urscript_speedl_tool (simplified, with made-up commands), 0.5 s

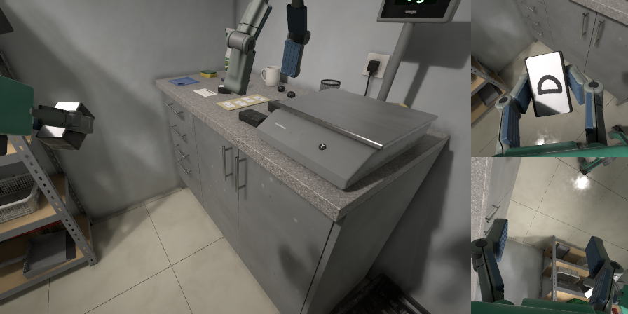R 36 61 264, -11 99 9, -68 0 -73, 90. L -241 131 287, 4 56 83, 100 0 -5, 39. Base. Head -12 33. Camera 500, 0 55 84, 100 0 0

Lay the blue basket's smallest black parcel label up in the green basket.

right: speedl(in_tool([0.000, 0.000, 0.000, 0.00, 0.00, 0.00]), a=5)
right: rq_move(57)
left: speedl(in_tool([0.000, -0.001, 0.000, 0.00, 0.00, 0.00]), a=5)
left: rq_move(185)
set_base([0.216, 0.226, 0.155])
set_head([0.00, 0.00])
